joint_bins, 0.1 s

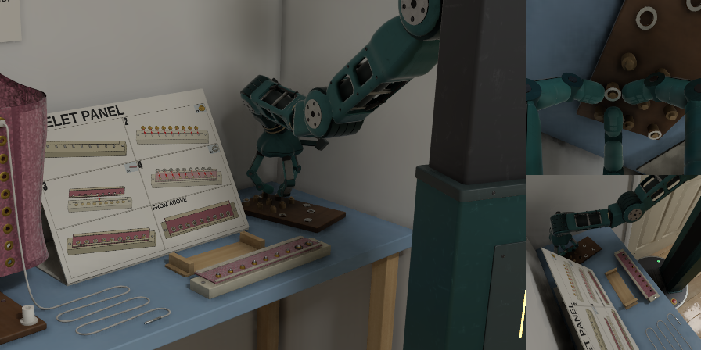R joints -8 44 49 -38 -79 -108, 633 15 776, -1 0 -100, -49 87 0, 20, tips 0 -18 136, 16 9 136, -15 9 136. Torso joints 617. Base. Camera -1028 729 1391, 88 -36 -30, -37 -93 3

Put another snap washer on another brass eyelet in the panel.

128 128 127 128 129 129 34 128 128 128 128 128 128 128 128 128 128 128 128 128
